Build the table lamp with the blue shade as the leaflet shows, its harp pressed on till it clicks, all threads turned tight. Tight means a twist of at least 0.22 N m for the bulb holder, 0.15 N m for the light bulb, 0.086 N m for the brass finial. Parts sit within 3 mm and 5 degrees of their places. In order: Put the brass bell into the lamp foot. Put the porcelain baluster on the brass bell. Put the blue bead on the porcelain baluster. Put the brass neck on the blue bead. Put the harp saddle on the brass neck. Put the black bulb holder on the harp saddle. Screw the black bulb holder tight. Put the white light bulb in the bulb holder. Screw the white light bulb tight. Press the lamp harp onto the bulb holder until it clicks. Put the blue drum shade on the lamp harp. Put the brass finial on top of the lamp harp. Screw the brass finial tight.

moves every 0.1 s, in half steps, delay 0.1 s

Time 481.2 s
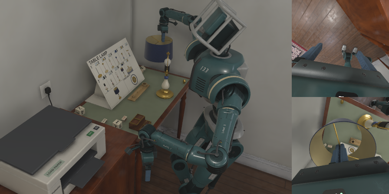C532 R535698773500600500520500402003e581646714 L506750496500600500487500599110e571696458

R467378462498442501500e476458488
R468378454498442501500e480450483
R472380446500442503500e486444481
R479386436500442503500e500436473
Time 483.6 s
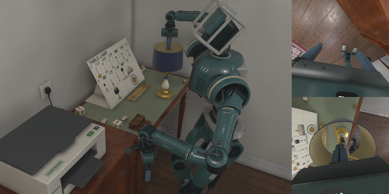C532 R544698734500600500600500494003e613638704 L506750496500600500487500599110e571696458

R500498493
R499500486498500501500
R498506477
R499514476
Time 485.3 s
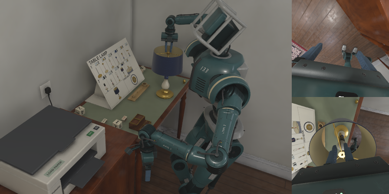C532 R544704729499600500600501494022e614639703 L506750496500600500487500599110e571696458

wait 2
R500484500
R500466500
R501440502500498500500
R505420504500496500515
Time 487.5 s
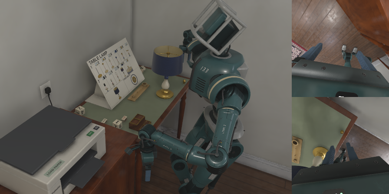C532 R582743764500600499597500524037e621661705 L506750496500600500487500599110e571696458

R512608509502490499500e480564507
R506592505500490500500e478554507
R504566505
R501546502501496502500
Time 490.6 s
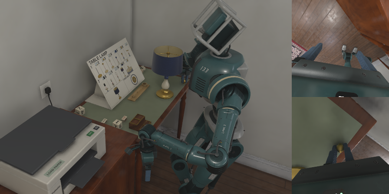C532 R583786766500600500595500532022e609693706 L506750496500600500487500599110e571696458

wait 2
R500486500e507498500
R500468500e518492497
R499442498e529474499
R498420497e534458502
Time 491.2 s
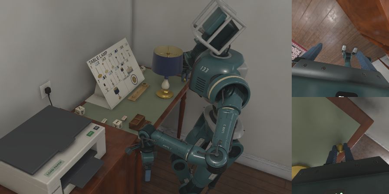C532 R583782766500600500595500532022e611692705 L506750496500600500487500599110e571696458

R495398496e539438499
R491382494e532426503
R486374491
R482372489
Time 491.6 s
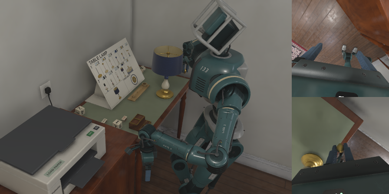C532 R582756765500600501595500532022e620676705 L506750496500600500487500599110e571696458

R476370485
R472372483
R467374479
R462374479
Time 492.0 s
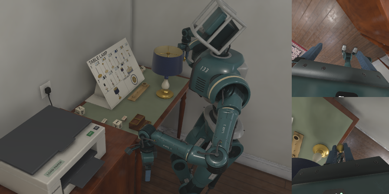C532 R577729761500600501595499532022e623663703 L506750496500600500487500599110e571696458

R457378475e491466504
R450382470e485466506
R442386466497502502500e477464510
R435392459e470464513
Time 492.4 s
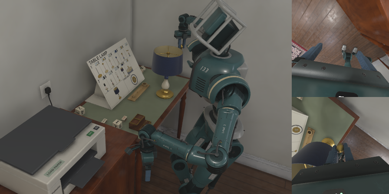C532 R567703756500600501595500532022e621655704 L506750496500600500487500599110e571696458

R425406449
R416422440e457450512
R409452428e459450508
R412484418e464470509
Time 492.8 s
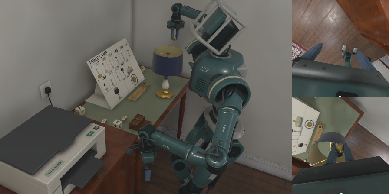C532 R553687746500600500595500531022e615649706 L506750496500600500487500599110e571696458

R438516419
R469536428
R495536444
R506522461
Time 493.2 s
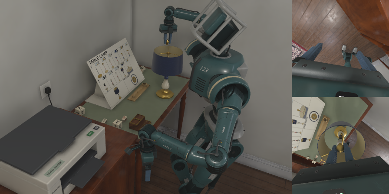C532 R542692729500600501595500531022e613645707 L506750496500600500487500599110e571696458

R504514479
R502512493
R500510500
hold
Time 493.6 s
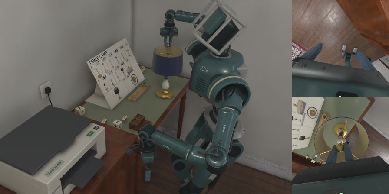C532 R542694726500600500595500531022e614646706 L506750496500600500487500599110e571696458

hold
hold
R504502489
R507506480
R509516478
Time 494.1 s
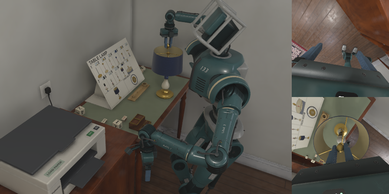C532 R543695725500600500595500531022e614646706 L506750496500600500487500599110e571696458

R508528484
R504530492
R500524497
R500512500
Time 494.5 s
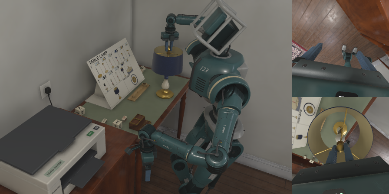C532 R544700722500600500595500531022e617646705 L506750496500600500487500599110e571696458

hold
hold
R500510500499542498500
R500510500499584498500e499490498
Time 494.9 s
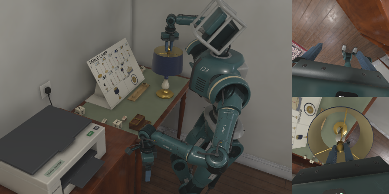C532 R544700722499600500596500529022e617646705 L506750496500600500487500599110e571696458

R500510500500604500500e498488497
R500510500500608500500
R500510500500608500500
R500510500500608500500
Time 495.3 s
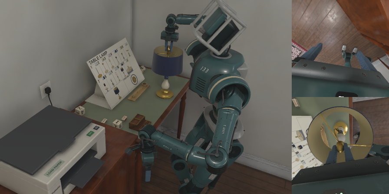C532 R544700721500600501585501448022e616641703 L506750496500600500487500599110e571696458

R500510500500608500500
R500510500498608501500e496482495
R501510502498608501500e495480494
R501510502500600500500e494480495
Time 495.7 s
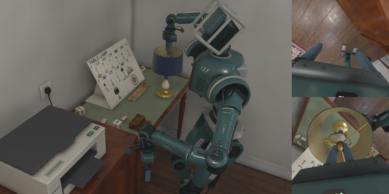C532 R544700722499600500525500403022e615637702 L506750496500600500487500599110e571696458

R500510500499564498500
R500510500499526498500
hold
hold
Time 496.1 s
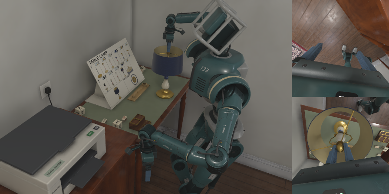C532 R544700722500600500497500400022e615635702 L506750496500600500487500599110e571696458

R500510500499500498510
R500510500500500500509
R500510500500500500500
hold
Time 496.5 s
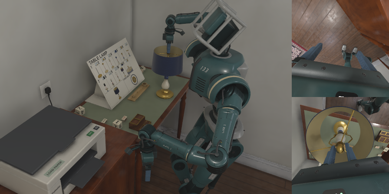C532 R543702722500600500497500400031e615635702 L506750496500600500487500599110e571696458

R502498499500492500500
R501496502500454500500
R501494502500412500500
R500496500499390498500
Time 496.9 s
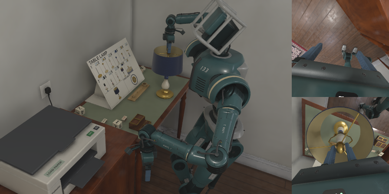C532 R544701722500600500518500402031e615636702 L506750496500600500487500599110e571696458

R499498498499386498500e503530510
R500500500499386498500
R500500500500386500500
R500500500500384500500
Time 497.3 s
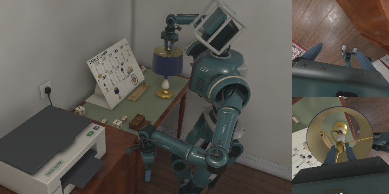C532 R544701722500600500584500446031e616641703 L506750496500600500487500599110e571696458

R500500500500384500500e503528508
R500500500499386498500
R500500500499386498500
R500500500500386500500
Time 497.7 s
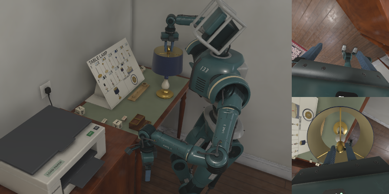C532 R544700722500600500596500526031e617646705 L506750496500600500487500599110e571696458

R500500500500384500500e499522506
R500500500500384500500
R500500500500386500500
R500500500500386500500
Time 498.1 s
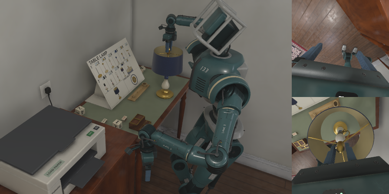C532 R544700722499600500536500593031e617651706 L506750496500600500487500599110e571696458

R500500500502384499500e496518505
R500500500502384499500
R500502500499386498500
R500502500499386498500e498516504
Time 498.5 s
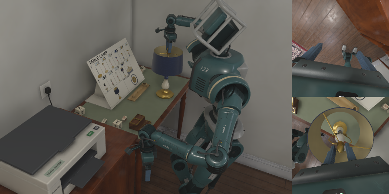C532 R544701722500600500455500589031e617654707 L506750496500600500487500599110e571696458

R500500500500386500500
R500500500500384500500
R500500500500384500500e495514504
R500500500500386500500
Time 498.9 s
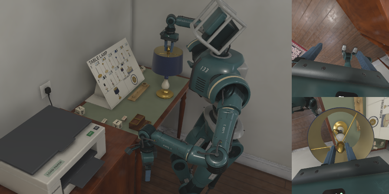C532 R544701722500600500407500537031e616656707 L506750496500600500487500599110e571696458

R500500500500386500500
R500500500500384500500e497512502
R500500500500392500487
R500500500500432500500
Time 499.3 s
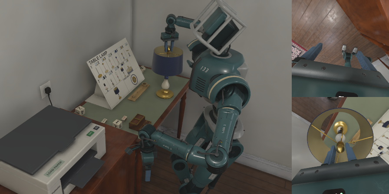C532 R544701722500600500410500456031e616659708 L506750496500600500487500599110e571696458

R500500500500474500500
hold
R500500500500508500500
R500500500500548500495
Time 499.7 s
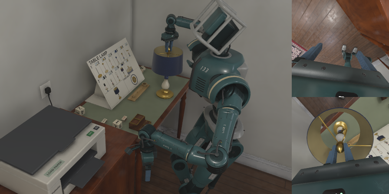C532 R544701722500600500421500439022e616660708 L506750496500600500487500599110e571696458

R500500500500590500500e502494499
R500500500500612500500
R500500500500616500500
R500500500500616500500e503490498
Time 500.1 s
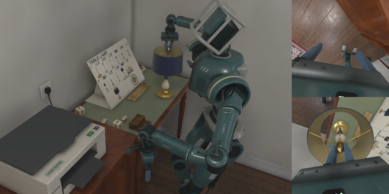C532 R544701722500600500400500498022e616658707 L506750496500600500487500599110e571696458

R500500500500616500500
R500500500502616499500
R500500500502616499500e503488498
R500500500500616500500
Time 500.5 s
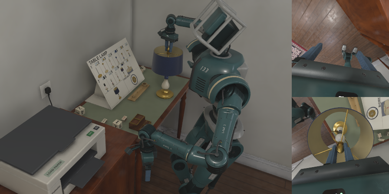C532 R544701722500600500440500580022e616655707 L506750496500600500487500599110e571696458

R500500500500616500500
R500500500500616500500e500486497
R500500500501618502500
R500500500501618502500
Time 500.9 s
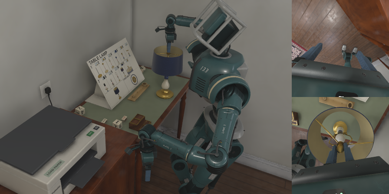C532 R544701722500600500509500600022e616652706 L506750496500600500487500599110e571696458

R500500500500616500500e502484496
R500500500500616500500
R500500500500616500500
R502500499500616500500e501482494
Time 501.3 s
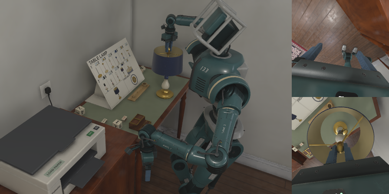C532 R544701722500600500581500559022e617649706 L506750496500600500487500599110e571696458

R502500499500616500500
R500500500502618499500
R500500500502618499500e499480496
R500500500500616500500
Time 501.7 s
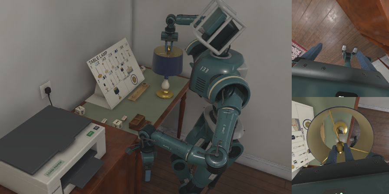C532 R544701722500600500598500479022e616644704 L506750496500600500487500599110e571696458

R500500500501616502500
R500500500501616502500
R500500500500610500500
R500500500500570500500
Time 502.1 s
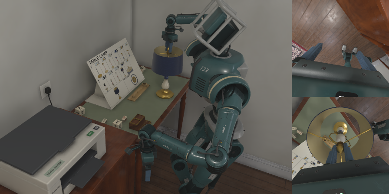C532 R544701722500600500542500409022e615638702 L506750496500600500487500599110e571696458

hold
R500500500500504500500
hold
hold
R500500500500500500510
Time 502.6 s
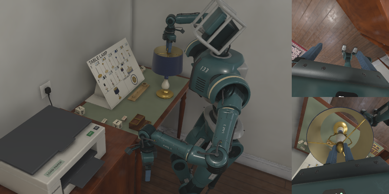C532 R544701722500600500531500405022e615637702 L506750496500600500487500599110e571696458

R500500500500500500509
hold
hold
R500500500500492500500
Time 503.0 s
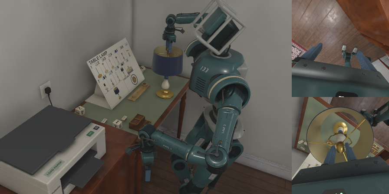C532 R544701722500600500531500405031e615637702 L506750496500600500487500599110e571696458

R500500500500454500500e504516505
R500500500500410500500
R500500500500388500500
R500500500500384500500e502528509
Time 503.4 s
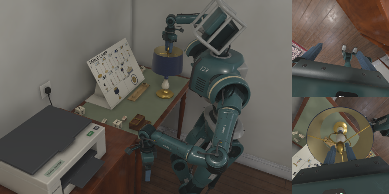C532 R544701722500600500559500420031e616640703 L506750496500600500487500599110e571696458

R500500500500384500500
R500500500500384500500
R500500500500384500500
R500500500499382498500e500524507
